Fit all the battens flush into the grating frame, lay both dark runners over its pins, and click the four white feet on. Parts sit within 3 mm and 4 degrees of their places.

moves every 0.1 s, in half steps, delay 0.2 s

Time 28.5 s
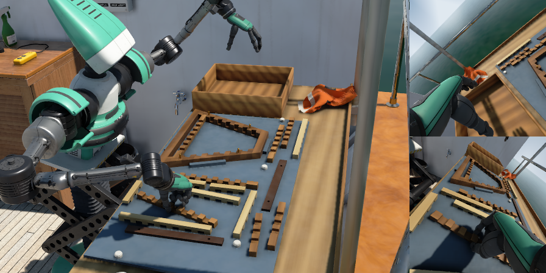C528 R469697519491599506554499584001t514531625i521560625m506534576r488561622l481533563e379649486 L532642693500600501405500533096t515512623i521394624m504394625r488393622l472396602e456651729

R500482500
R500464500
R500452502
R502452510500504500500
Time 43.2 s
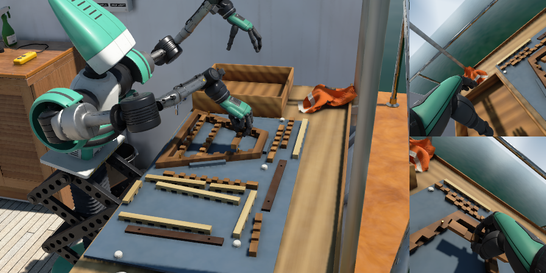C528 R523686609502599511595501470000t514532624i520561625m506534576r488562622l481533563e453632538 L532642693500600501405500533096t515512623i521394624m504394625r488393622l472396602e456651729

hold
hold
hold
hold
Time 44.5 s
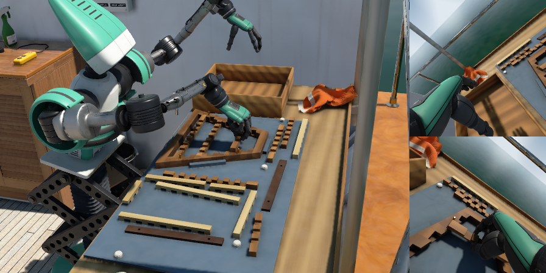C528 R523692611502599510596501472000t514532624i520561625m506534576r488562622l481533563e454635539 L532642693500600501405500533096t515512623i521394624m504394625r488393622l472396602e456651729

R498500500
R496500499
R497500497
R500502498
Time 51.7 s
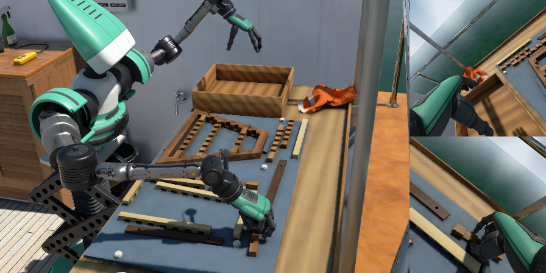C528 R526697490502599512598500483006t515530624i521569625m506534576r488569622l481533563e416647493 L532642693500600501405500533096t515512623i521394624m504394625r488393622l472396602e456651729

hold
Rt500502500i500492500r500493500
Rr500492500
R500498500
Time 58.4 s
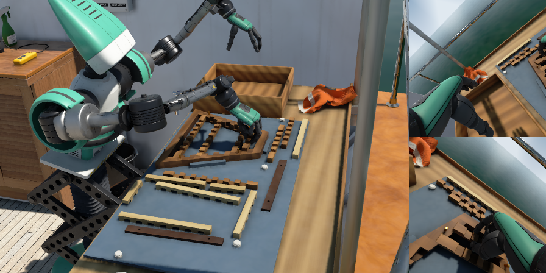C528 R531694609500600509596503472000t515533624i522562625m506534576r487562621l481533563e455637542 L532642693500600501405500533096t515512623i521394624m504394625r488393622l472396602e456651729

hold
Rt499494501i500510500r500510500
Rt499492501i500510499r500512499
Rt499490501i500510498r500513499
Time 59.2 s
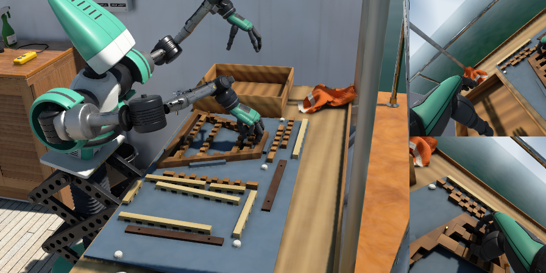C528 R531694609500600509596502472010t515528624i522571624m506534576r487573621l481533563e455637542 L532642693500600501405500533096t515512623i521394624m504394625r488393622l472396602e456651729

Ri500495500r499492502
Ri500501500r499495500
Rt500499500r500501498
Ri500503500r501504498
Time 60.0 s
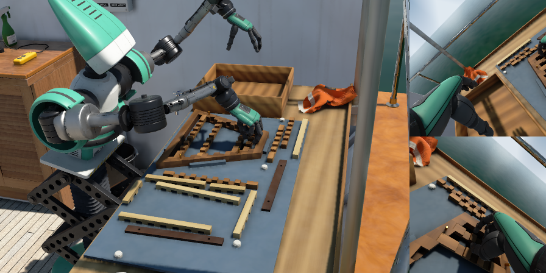C528 R531694609500600509596503472006t515530624i522568625m506534576r487568621l481533563e455637542 L532642693500600501405500533096t515512623i521394624m504394625r488393622l472396602e456651729

R494460489500508500500
R487460476500518500500e492474490
R478476466500526500500e488472484
R475490458500534498500
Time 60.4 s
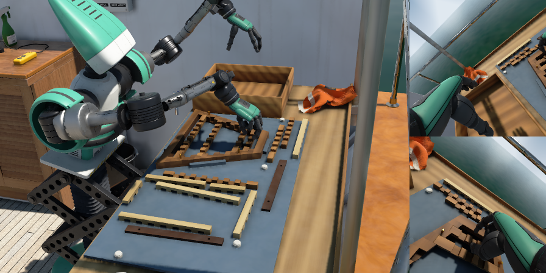C528 R530687606501600509594503466006t515530624i521568625m506534576r487569621l481533563e454633541 L532642693500600501405500533096t515512623i521394624m504394625r488393622l472396602e456651729

R474498454500536500500
R474500454500536500500
R472500455500536500500
R472500455500536500500
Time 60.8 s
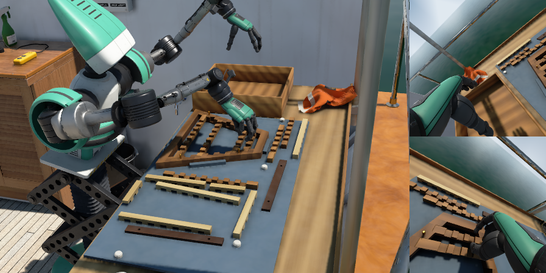C528 R525686597504599509582502443006t515530624i521568625m506534576r487569621l481533563e452630536 L532642693500600501405500533096t515512623i521394624m504394625r488393622l472396602e455651729

R472500455498536500500
R474500454498536500500e491488488
R474500454500536500500e491490486
R474498454500536500500
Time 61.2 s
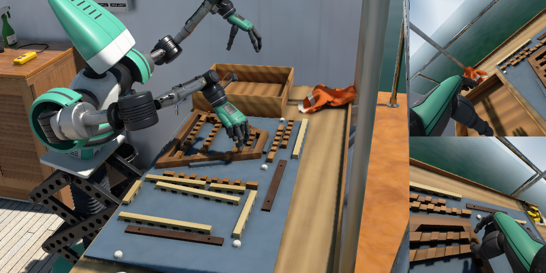C528 R519686587507600507564502423006t515530624i521568625m506534576r487569621l481533563e450629532 L532642693500600501405500533096t515512623i521394624m504394625r488393622l472396602e455651729

R472500455498536500500
R472500457498534500500
R472500455500534500500
R474500454500536500500e489486486
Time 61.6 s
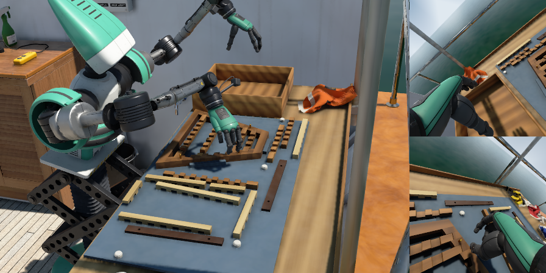C528 R513686577509599505541501409006t515530624i521568625m506534576r487569621l481533563e448628529 L532642693500600501405500533096t515512623i521394624m504394625r488393622l472396602e455651729

R474498454500536500500e486472493
R474498456500536500500e485470495
R472498457500536500500e484472493
R472500455498536500500e484474493
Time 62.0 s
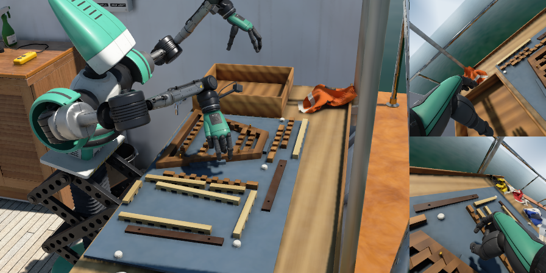C528 R508686567510599503515501401006t515530624i521568625m506534576r487569621l481533563e445624526 L532642693500600501405500533096t515512623i521394624m504394625r488393622l472396602e455651729

R474498454498536500500e482472494
R474498456500536500500e483472496
R477504458500532500500e485478495
R480510463500528500500e490492492
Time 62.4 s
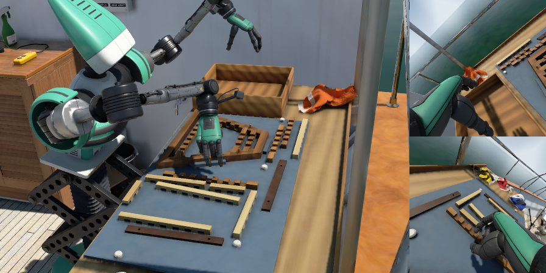C528 R502686557511599500488501401006t515530624i521568625m506534576r487569621l481533563e441618524 L532642693500600501405500533096t515512623i521394624m504394625r488393622l472396602e455651729

R487524476500518500500e498506492
R494530491500508500500
R498520498
R498508500
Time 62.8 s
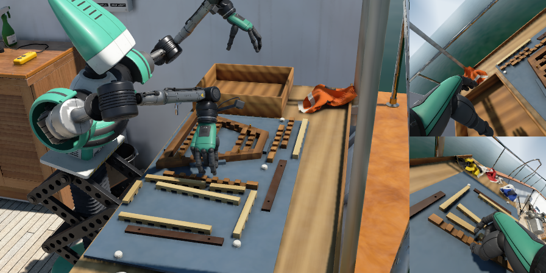C528 R499690551511599498474501404006t515530624i521568625m506534576r487569621l481533563e440618523 L532642693500600501405500533096t515512623i521394624m504394625r488393622l472396602e455651729

hold
hold
R498502500504500499500
R496506501507500496500
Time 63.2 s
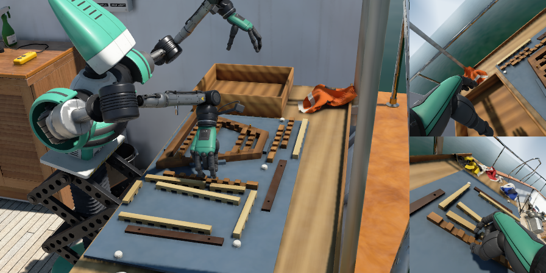C528 R499691551511599498474501404006t515530624i521568625m506534576r487569621l481533563e441619523 L532642693500600501405500533096t515512623i521394624m504394625r488393622l472396602e455651729

R494508501509500494500
R494508501511502494500
R494506501509502494500
R494506501507500494500
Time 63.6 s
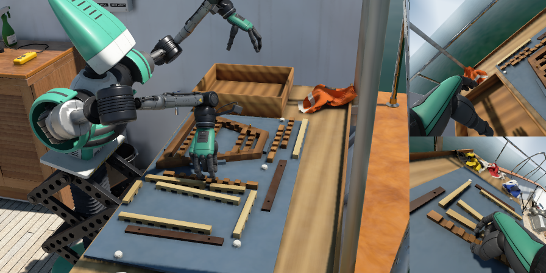C528 R498693552515599504473508404006t515530624i521568625m506534576r487569621l481533563e439620519 L532642693500600501405500533096t515512623i521394624m504394625r488393622l472396602e455651729

R496508501505500497500
R500510500
R501508506r501501500
R503504512
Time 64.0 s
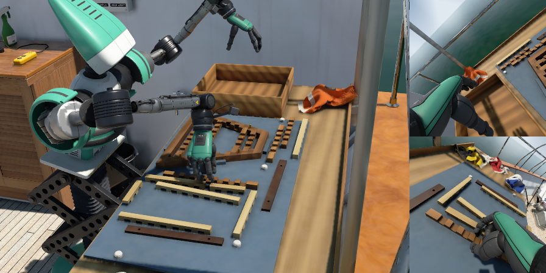C528 R498695552517598508473513404006t515530624i521568625m506534576r487568621l481533563e438621517 L532642693500600501405500533096t515512623i521394624m504394625r488393622l472396602e455651729

R505502513r501502501
R505500513r500501501
R505500513
R503498514r499499500
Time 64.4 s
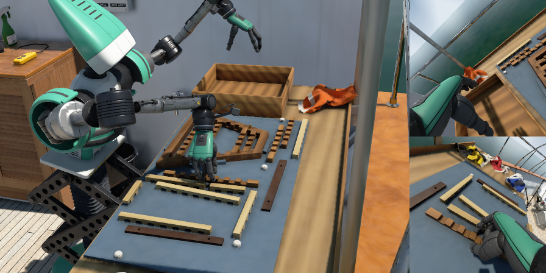C528 R498695555517598508473512404006t515530624i521569625m506534576r488570622l481533563e439621519 L532642693500600501405500533096t515512623i521394624m504394625r488393622l472396602e455651729

R501488506
R500478498498500500500
R501482496491500504500
R503490497486498509500
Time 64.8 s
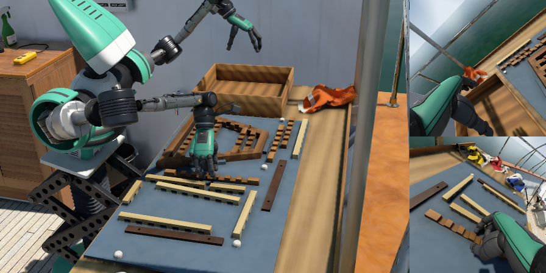C528 R499693556517598507473512404006t515530624i521569625m506534576r487569622l481533563e440621520 L532642693500600501405500533096t515512623i521394624m504394625r488393622l472396602e455651729

R504496501488498511500
R504496501490500508500
hold
hold
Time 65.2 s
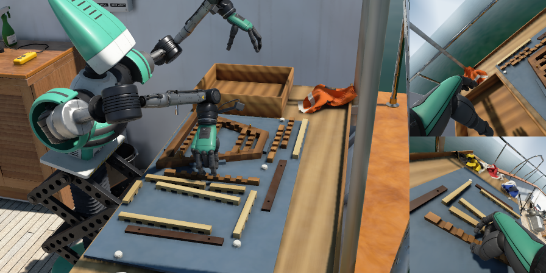C528 R500692556510599499474501404006t515530624i521569625m506534576r487569622l481533563e443620525 L532642693500600501405500533096t515512623i521394624m504394625r488393622l472396602e455651729

hold
hold
R498504498500494500500e495494497
R497510497500490498500e495494497
R497514497
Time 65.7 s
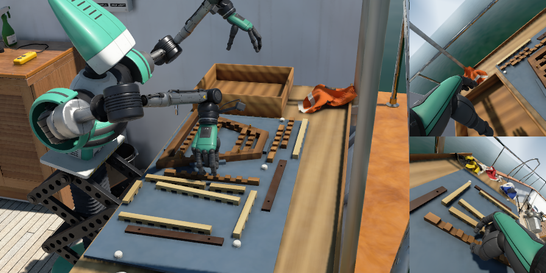C528 R500692556510599498474501403006t515530624i521569625m506534576r487569622l481533563e443620525 L532642693500600501405500533096t515512623i521394624m504394625r488393622l472396602e455651729

R498520498
R500524500
R500522500
R500512500
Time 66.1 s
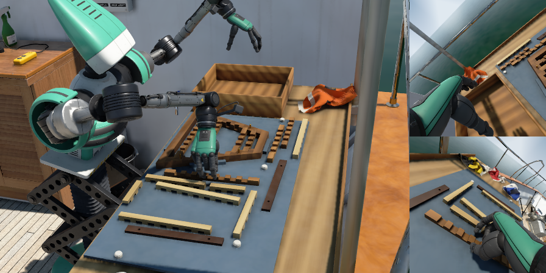C528 R499696555511599498478501403006t515530624i521569625m506534576r487569622l481533563e443621525 L532642693500600501405500533096t515512623i521394624m504394625r488393622l472396602e455651729

hold
Rr501500499
hold
R500500500t500503500i500493500r500494500
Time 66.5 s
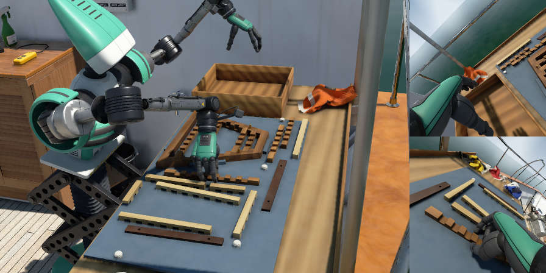C528 R499698555511599498478501403006t515530624i521569625m506534576r488569621l481533563e443622525 L532642693500600501405500533096t515512623i521394624m504394625r488393622l472396602e455651729

Ri500492500r500492500
hold
hold
Rt499503499i500496499
Rt499504499i500495499r499499500
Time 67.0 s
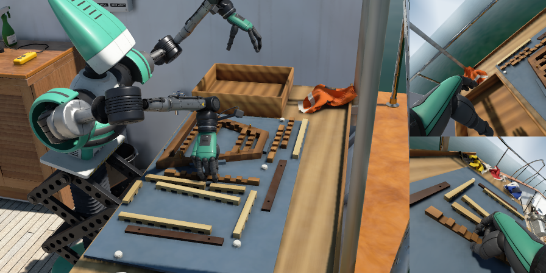C528 R499698555511599498478501403002t515531625i521562626m506534576r488562621l481533563e444622525 L532642693500600501405500533096t515512623i521394624m504394625r488393622l472396602e455651729

Rt499505499i500494499
Rt499506498i500493498r499499501
Rt500507498
Rt501509498r501499500
hold
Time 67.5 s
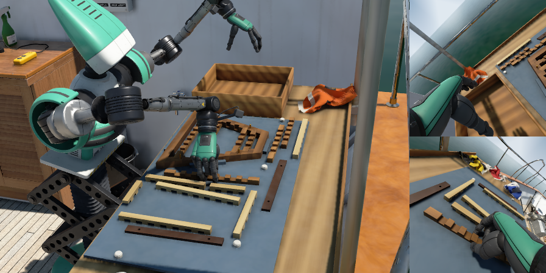C528 R499698555511599498478501403001t514531625i521560626m506534576r487561622l481533563e444622525 L532642693500600501405500533096t515512623i521394624m504394625r488393622l472396602e455651729

hold
R500482500
R500466500
R500456500
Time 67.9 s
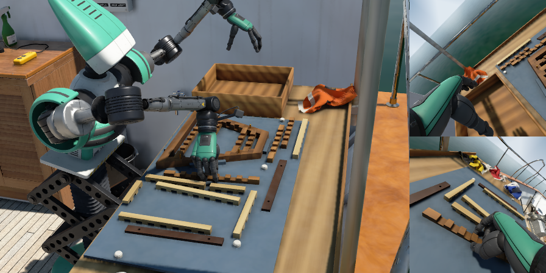C528 R499697555511599498478501403001t515532625i522561626m506534576r488562622l481533563e443621525 L532642693500600501405500533096t515512623i521394624m504394625r488393622l472396602e455651729

R498454502500498500500
R497456515500490500500
R494462530500480500500
R493476544500472500500e497478517
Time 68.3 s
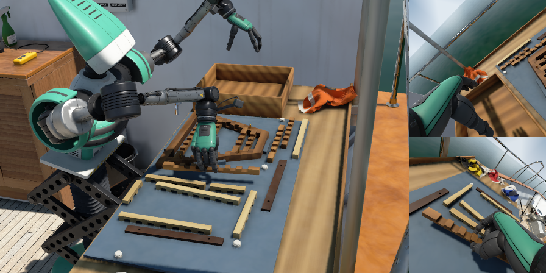C528 R499687556511599499481501402001t515532625i522561626m506534576r488562622l481533563e441618524 L532642693500600501405500533096t515512623i521394624m504394625r488393622l472396602e455651729

R491490553500466500500
R490498557500462500500
R490500557500462500500
R492500557500464500500
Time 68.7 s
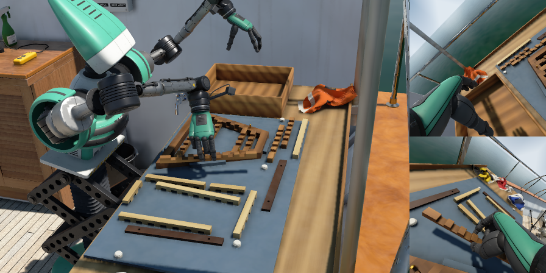C528 R497685567511599501505500400001t515532625i522561626m506534576r488562622l481533563e441614527 L532642693500600501405500533096t515512623i521394624m504394625r488393622l472396602e455651729

R492500557500464500500
R490498557500462500500
R489498555500462500500e501490514
R492498557502462500500e501490516
